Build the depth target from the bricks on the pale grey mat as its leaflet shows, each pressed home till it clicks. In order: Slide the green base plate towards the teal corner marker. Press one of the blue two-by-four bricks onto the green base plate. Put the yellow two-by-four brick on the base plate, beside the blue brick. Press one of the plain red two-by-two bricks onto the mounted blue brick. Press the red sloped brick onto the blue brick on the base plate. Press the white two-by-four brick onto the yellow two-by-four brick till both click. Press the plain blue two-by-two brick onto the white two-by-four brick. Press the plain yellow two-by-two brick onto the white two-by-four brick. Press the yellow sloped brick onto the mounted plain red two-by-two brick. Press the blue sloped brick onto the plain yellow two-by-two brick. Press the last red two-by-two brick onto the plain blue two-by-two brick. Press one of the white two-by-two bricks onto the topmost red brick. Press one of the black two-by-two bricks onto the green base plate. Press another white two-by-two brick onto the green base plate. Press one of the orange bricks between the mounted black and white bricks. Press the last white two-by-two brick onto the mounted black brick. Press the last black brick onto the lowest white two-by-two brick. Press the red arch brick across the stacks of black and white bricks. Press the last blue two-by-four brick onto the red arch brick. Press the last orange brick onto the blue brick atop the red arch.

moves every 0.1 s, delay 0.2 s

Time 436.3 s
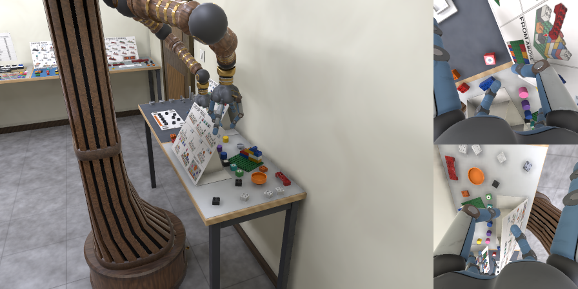C527 R506639583500600496404501529041t500469679i646500657m500530679r355500659e496527490 L478691717500600500571500570040t500530679i646500657m500470678r354500657e413564776

R458497541498496501500 L473495552
R458499540498496501500 L473496552
R459504539499495501500 L473496552
R458510538498494501500 L473495551
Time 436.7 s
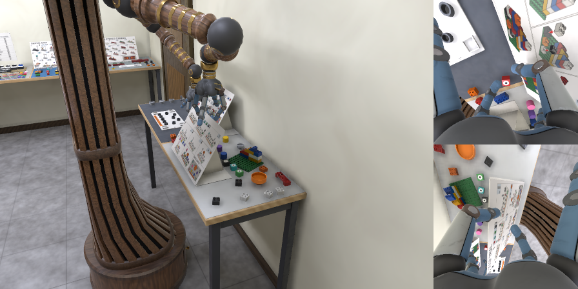C527 R488638601499600494403500524041t500469679i646500657m500530679r355500659e509539507 L466690740500600500571500570040t500530679i646500657m500470678r354500657e397555786

R459518534498493500500 L473495551e467484510
R460525531498493500500 L473496551e450503503
R460530528498492501500 L473495551e447509499
R461533526498492501500 L472495550e454509496
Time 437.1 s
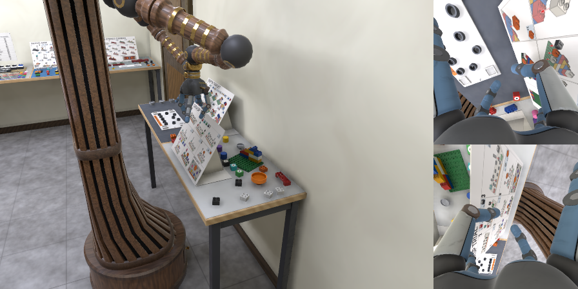C527 R470646617499600490401501514041t500469679i646500657m500530679r355500659e517556533 L455688763500600500571500570040t500530679i646500657m500470678r354500657e379550790

R463535525497494500500 L475496546e465504496
R464535526497496500500 L479497540
R466536526496500500500e481541546 L483496533
R467537526495504500500 L486496526
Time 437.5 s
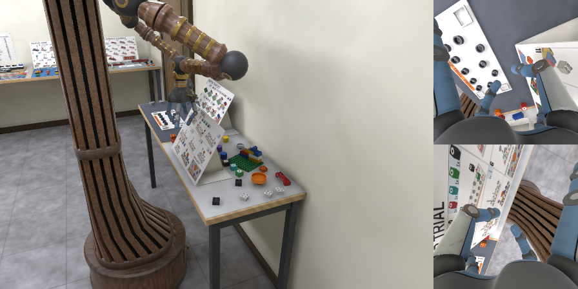C527 R453661629500599485400500505041t500469679i646500657m500530679r355500659e514573558 L443686784500600499571500570040t500530679i646500657m500470678r354500657e362550789

R467537526495507501500 L490497517
R468537526494510501500 L493498511
R471535524494511501500 L496498505
R475531522495511501500
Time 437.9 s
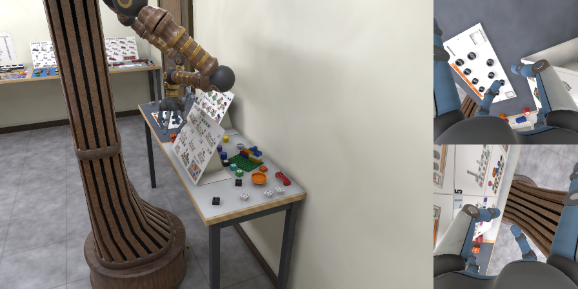C527 R439678641496597475401500515041t500469679i646500657m500530679r355500659e501591576 L439686794500600500571500571040t500530679i646500657m500470678r354500657e359548789

R480525518497509501500
R484519513498507501500
R490513509499505500500
R493509506500503500500 L500499498
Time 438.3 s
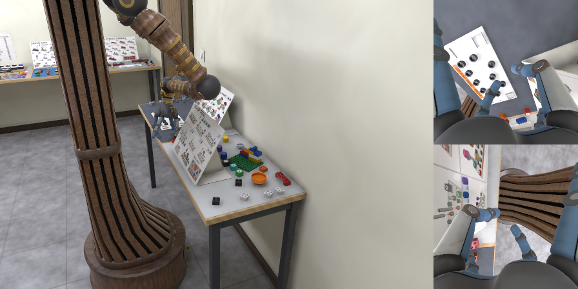C527 R429690649491594467404500529041t500469679i646500657m500530679r355500659e489601586 L438685794500600500571500571040t500530679i646500657m500470678r354500657e359548789

hold
hold
R500499499
hold
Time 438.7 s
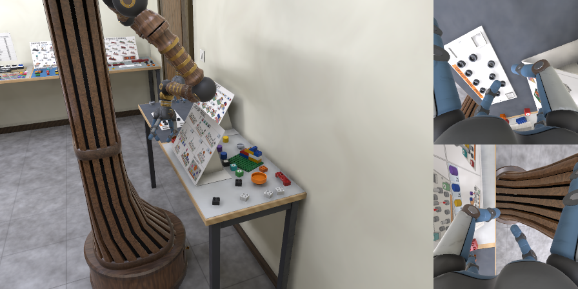C527 R427692651490594467405500531041t500469679i646500657m500530679r355500659e487603587 L439686794500600500571500571040t500530679i646500657m500470678r354500657e359548789

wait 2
R500500498
L500499498
R500500498
hold
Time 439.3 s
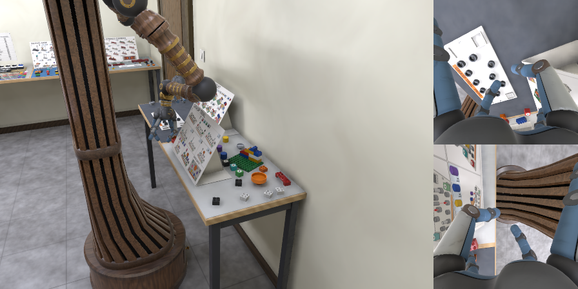C527 R427693651490594468405500531041t500469679i646500657m500530679r355500659e487603587 L439686794500600500571500571040t500530679i646500657m500470678r354500657e359548789

hold
hold
R500507499500501500500
R501514498
R501513498
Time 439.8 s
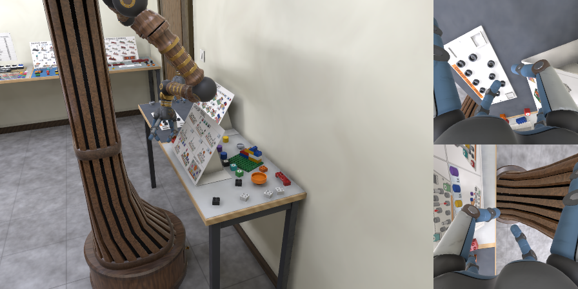C527 R427694651489594468405500532041t500469679i646500657m500530679r355500659e487603587 L439686794500600500571500571040t500530679i646500657m500470678r354500657e359548789

R500510499
R499507499
R499504498
R498502497
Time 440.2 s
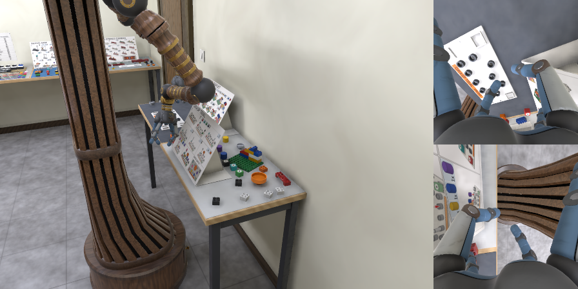C527 R427699651489594468405500532041t500469679i646500657m500530679r355500659e485604587 L439686794500600500571500571040t500530679i646500657m500470678r354500657e359548789

R496501496r498500498
R492500494r501500501
R489500492r501500501
R486500491
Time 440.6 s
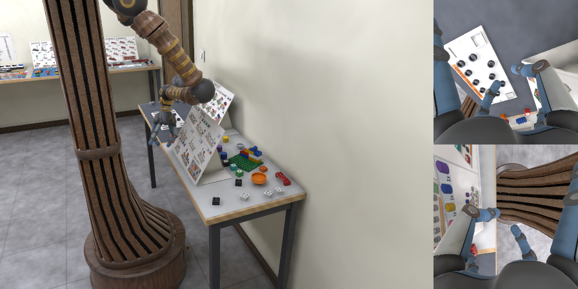C527 R426699650490594469405500532041t500469679i646500657m500530679r354500658e485604586 L439686794500600500571500571040t500530679i646500657m500470678r354500657e359548789

R484500490r501500500
R485500490
R488500491r502501501
R492500493r503501502
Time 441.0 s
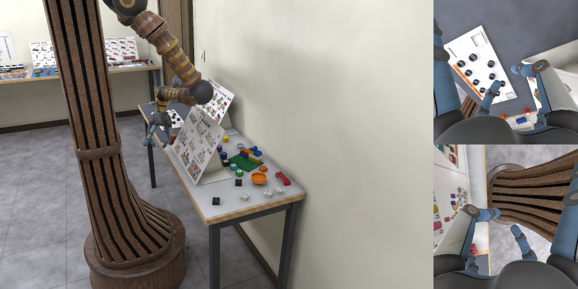C527 R419699646490594469405500532041t500469679i646500657m500530679r356499659e483606585 L439686794500600500571500571040t500530679i646500657m500470678r354500657e359548789

R494501495r496501495
Rr495501494
Rr494501493
Rr494501493
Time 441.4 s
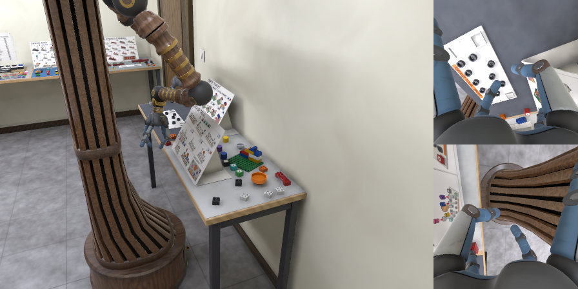C527 R417699644490595469405500532041t500469679i646500657m500530679r358499661e483606584 L439686794500600500571500571040t500530679i646500657m500470678r354500657e359548789

Rr494501493
R500499499r494501492
R501492499r493501491
R502485502500501500500r493501490
R505488513504508499500r497500497
